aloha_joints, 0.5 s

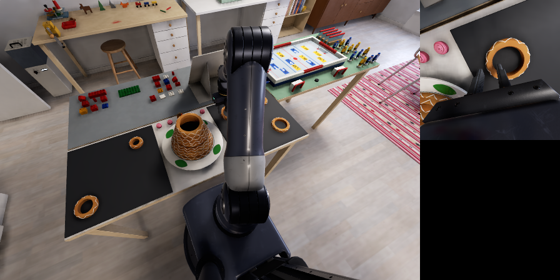R joints 21 49 78 0 54 -22, 531 -182 47, -1 1 -100, 0 -100 -1, 30. Torso joints 482. Base. Camera 5 125 694, 50 -22 -84, -40 -92 0
[0.371, 0.862, 1.355, 0.005, 0.936, -0.377, 0.27, 0.482, 0.000, 0.000, 0.000]

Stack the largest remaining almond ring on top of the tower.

[0.371, 0.881, 1.364, 0.005, 0.907, -0.378, 0.27, 0.482, 0.000, 0.000, 0.000]
